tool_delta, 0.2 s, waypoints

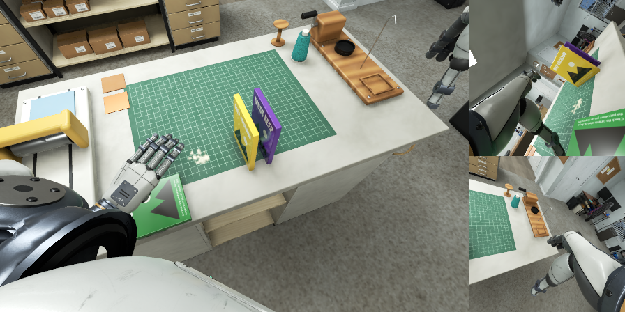R 310 244 288, 0 100 0, 42 0 91, 96, tips 15 -12 123, 21 106 124, 4 106 125, -13 107 122, -28 104 102. L -166 488 246, 20 66 73, -58 68 -46, 96, tips 15 36 106, 21 -129 107, 4 -131 108, -13 -131 104, -31 -125 84. Camera 590, 0 86 50, 100 0 0

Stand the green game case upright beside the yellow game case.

R500500500 L497517495488500486500t500500500i501499499m500500500r500500500l501500500
